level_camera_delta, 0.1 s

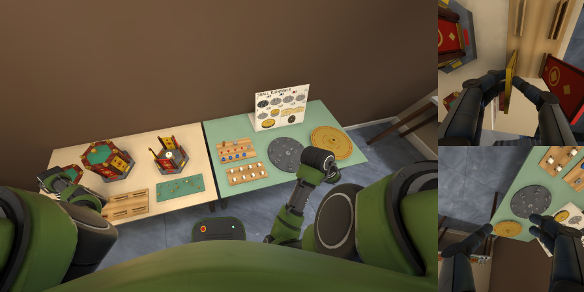R 438 663 240, 28 91 32, -75 0 66, 61, tips 0 -40 145, 12 38 147, -12 38 147. L -718 887 174, -2 100 10, 22 10 -97, 1, tips 0 9 145, 12 -10 146, -12 -9 147. Base. Head -3 60. Camera 1823, 0 87 50, 100 0 0

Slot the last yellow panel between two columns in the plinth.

R500500500500500500501t500499500i500500500m500500500 L500490500500500500499t500489495i500508497m500509496 B500500500
